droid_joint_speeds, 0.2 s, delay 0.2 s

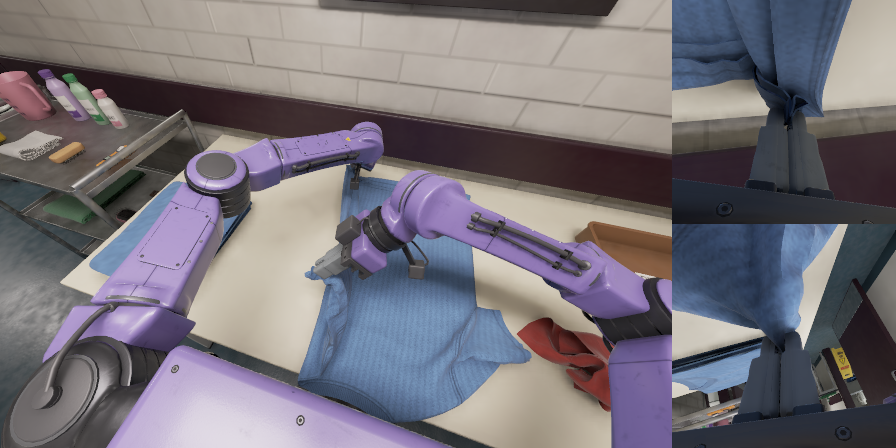R joints 81 26 109 118 -52 -79 16, 313 103 168, -26 63 -73, -97 -17 20, 5. L joints 95 16 74 59 -95 -76 69, 749 147 66, 60 22 -77, 0 96 27, 4. Torso joints 624. Base. Head 17 52. Camera 122 22 554, 59 18 -78, 29 -96 0

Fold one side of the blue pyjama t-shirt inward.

[0.11, -0.60, -0.12, -0.47, -0.27, 0.01, 0.21, 0.93, -0.05, 0.25, 0.05, 0.11, 0.04, 0.24, -0.14, 1.00, 0.025, 0.000, 0.000, 0.00, 0.00, 0.00]
